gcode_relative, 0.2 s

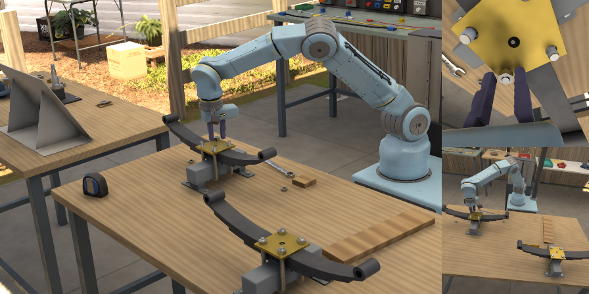R 532 -339 127, 1 0 -100, 94 -34 1, 25. Camera 1645 1115 824, -57 -73 -37, -77 64 -7

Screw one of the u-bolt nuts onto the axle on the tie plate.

G91 G1 X0.1 Y4.5 Z0.1 A-0.3 B0.4 C23.6 S25.0
